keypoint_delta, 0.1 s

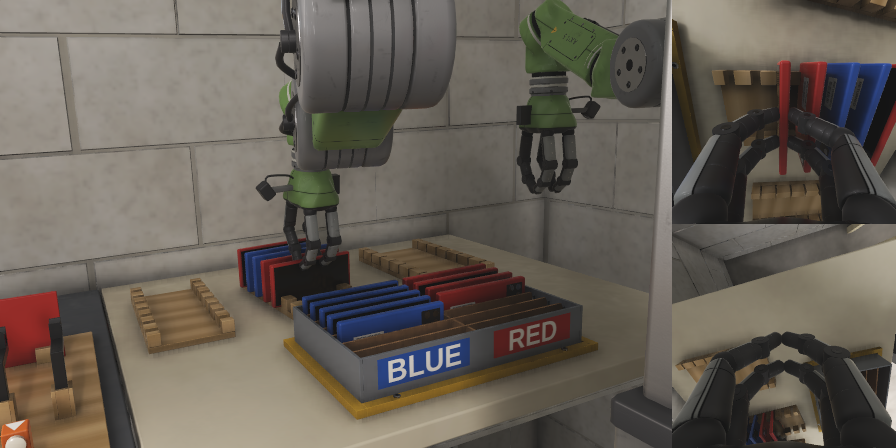R 346 146 978, 0 100 0, 21 0 -98, 0, tips 18 -9 144, 18 5 145, -18 6 144, -18 -7 144. L -51 239 920, -5 99 10, -51 -11 86, 4, tips 19 10 146, 18 -11 146, -18 -11 146, -18 10 146. Base. Camera 317, -1 20 98, 100 4 0

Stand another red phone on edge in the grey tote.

R500500500t500504498i500495497m500495497r500505497 L500497500502501496497500504t500479488i500529482m500529482r500471482
